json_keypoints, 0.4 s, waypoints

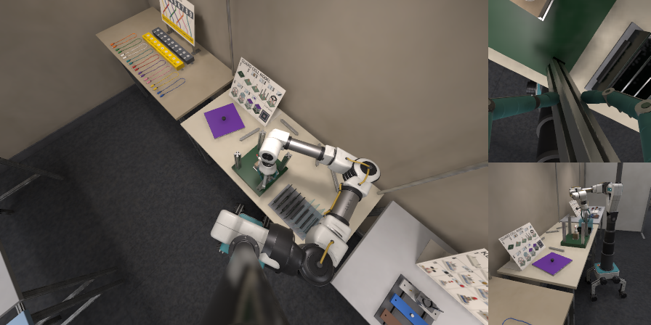R 302 14 1060, -17 -11 -98, -36 -92 16, 30, tips 0 -20 198, 18 12 201, -19 11 202. Base. Head 24 69. Camera 29 18 1994, 33 15 -93, 40 -92 0
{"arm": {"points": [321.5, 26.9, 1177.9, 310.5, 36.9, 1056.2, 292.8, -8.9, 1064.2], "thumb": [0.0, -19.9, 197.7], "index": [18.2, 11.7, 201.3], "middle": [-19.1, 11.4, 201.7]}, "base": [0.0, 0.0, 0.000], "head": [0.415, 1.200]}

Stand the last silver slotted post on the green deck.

{"arm": {"points": [322.5, 24.6, 1174.0, 308.6, 27.8, 1053.6, 296.1, -4.4, 1059.3], "thumb": [0.0, -14.6, 196.1], "index": [-2.2, 6.7, 195.2], "middle": [1.1, 6.1, 195.6]}}
